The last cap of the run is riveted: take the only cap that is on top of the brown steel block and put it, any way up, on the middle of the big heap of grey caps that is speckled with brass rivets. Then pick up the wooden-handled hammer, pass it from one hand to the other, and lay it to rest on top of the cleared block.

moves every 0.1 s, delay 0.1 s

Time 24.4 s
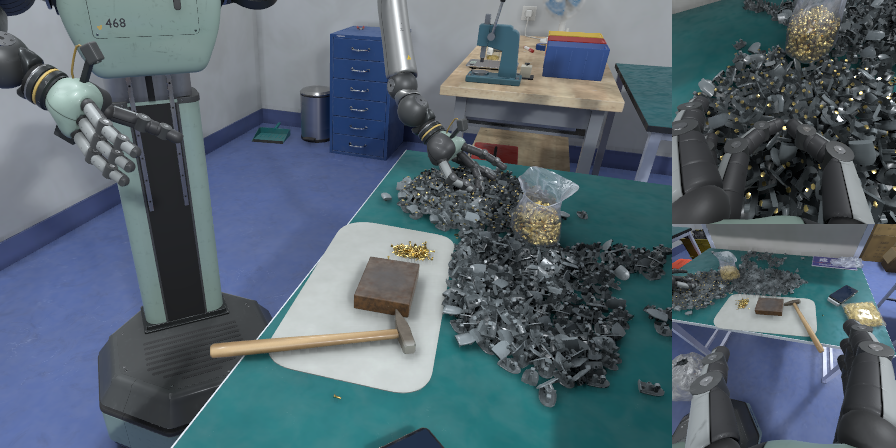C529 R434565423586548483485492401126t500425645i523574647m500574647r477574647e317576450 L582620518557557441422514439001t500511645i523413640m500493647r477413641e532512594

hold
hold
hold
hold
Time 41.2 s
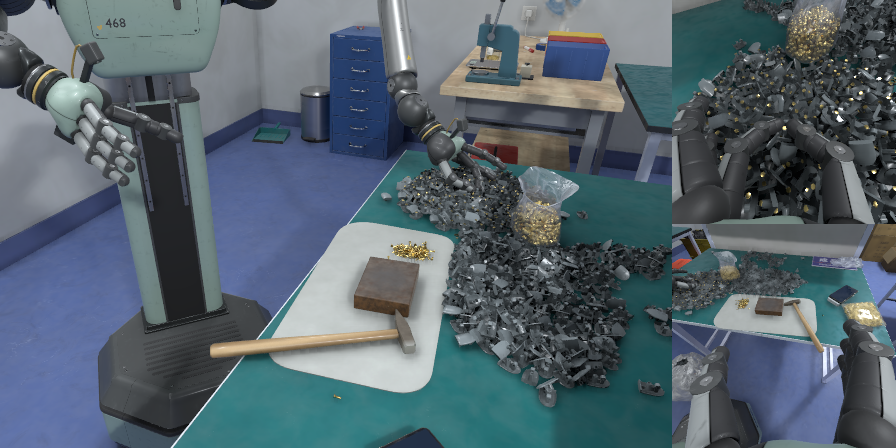C529 R434565423586548483485492401126t500425645i523574647m500574647r477574647e317576450 L582620518557557441422514439001t500511645i523413640m500493647r477413641e532512594

hold
hold
hold
hold
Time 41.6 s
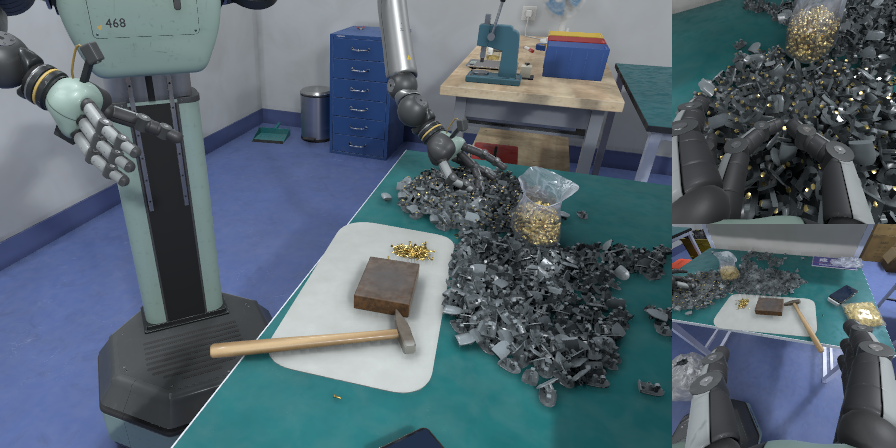C529 R434565423586548483485492401126t500425645i523574647m500574647r477574647e317576450 L582620518557557441422514439001t500511645i523413640m500493647r477413641e532512594

hold
hold
hold
hold
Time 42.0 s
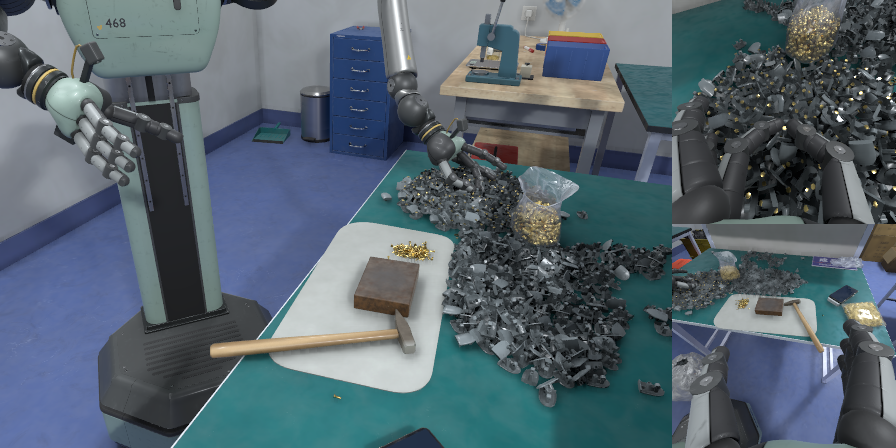C529 R434565423586548483485492401126t500425645i523574647m500574647r477574647e317576450 L582620518557557441422514439001t500511645i523413640m500493647r477413641e532512594

hold
hold
hold
hold
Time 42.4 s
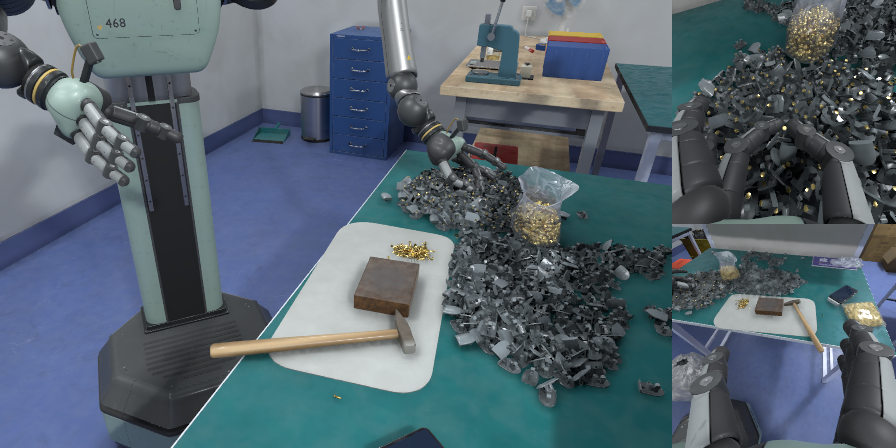C529 R434565423586548483485492401126t500425645i523574647m500574647r477574647e317576450 L582620518557557441422514439001t500511645i523413640m500493647r477413640e532512594

hold
hold
hold
hold
